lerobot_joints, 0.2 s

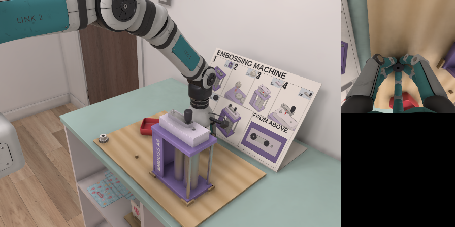R joints -3 82 52 0 45 -129, 733 32 24, 0 0 -100, -66 75 0, 23, tips 0 -19 146, 19 -7 147, 12 16 147, -12 16 146, -19 -6 147. Torso joints 858. Base. Camera 74 -512 653, 60 61 -52, 72 -69 1
{"j1.pos": -2.7, "j2.pos": 82.3, "j3.pos": 52.2, "j4.pos": 0.0, "j5.pos": 45.1, "j6.pos": -128.6, "grip.pos": 15, "thumb_x.pos": 0.0, "thumb_y.pos": -19.3, "thumb_z.pos": 146.3, "index_x.pos": 18.8, "index_y.pos": -6.5, "index_z.pos": 146.7, "middle_x.pos": 11.6, "middle_y.pos": 16.2, "middle_z.pos": 146.5, "ring_x.pos": -11.5, "ring_y.pos": 16.3, "ring_z.pos": 146.2, "little_x.pos": -18.6, "little_y.pos": -6.2, "little_z.pos": 146.9, "t1.pos": 857.6, "forward.pos": 0.0, "left.pos": 0.0, "turn_left.pos": 0.0}

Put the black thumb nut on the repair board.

{"j1.pos": -2.7, "j2.pos": 82.5, "j3.pos": 51.9, "j4.pos": -0.1, "j5.pos": 45.3, "j6.pos": -128.9, "grip.pos": 15, "thumb_x.pos": 0.0, "thumb_y.pos": -19.8, "thumb_z.pos": 146.0, "index_x.pos": 19.1, "index_y.pos": -6.3, "index_z.pos": 146.5, "middle_x.pos": 11.1, "middle_y.pos": 16.7, "middle_z.pos": 146.3, "ring_x.pos": -12.4, "ring_y.pos": 15.8, "ring_z.pos": 146.1, "little_x.pos": -19.1, "little_y.pos": -6.1, "little_z.pos": 146.8, "t1.pos": 857.6, "forward.pos": 0.0, "left.pos": 0.0, "turn_left.pos": 0.0}
